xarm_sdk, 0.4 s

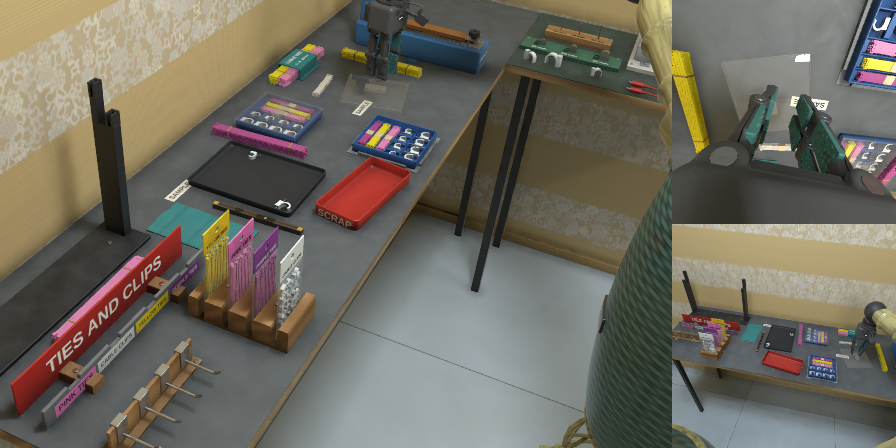R 717 -589 82, 1 1 -100, 24 97 1, 27. Base. Camera 343 949 841, 22 -77 -60, -94 -33 8
arm.set_servo_cartesian([717.5, -589.5, 82.0, 179.5, 0.6, 166.1])
arm.set_gripper_position(208)
base.move(0.0, 0.0, 0.0)

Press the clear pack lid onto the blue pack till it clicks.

arm.set_servo_cartesian([730.5, -612.5, 55.1, 180.0, 0.0, 186.1])
base.move(0.1, 0.0, 0.0)
